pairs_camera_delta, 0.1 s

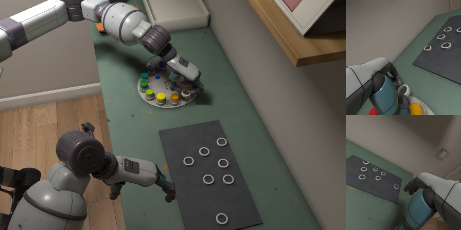R -84 206 971, 0 67 74, 100 -4 4, 119, tips 21 -14 152, 30 130 154, 6 130 155. L 53 -88 1456, 2 67 74, -98 -14 15, 16, tips 24 -33 133, 26 -83 135, 9 -56 79. Base. Camera 1088, 0 -67 -74

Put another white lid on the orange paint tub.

R: position x=+0 y=+0 z=+0 rotation rx=-0.1 ry=+0.0 rz=+0.0 thumb thumb_x=+0 thumb_y=+0 thumb_z=+0 index index_x=+0 index_y=+0 index_z=+0 | L: position x=+1 y=-15 z=+23 rotation rx=+0.0 ry=-0.2 rz=-0.2 grip=-15 thumb thumb_x=+0 thumb_y=-6 thumb_z=-2 index index_x=+1 index_y=+7 index_z=-3 middle middle_x=+0 middle_y=+0 middle_z=+0 | base forward=+0 left=+0 turn_left=+0.0
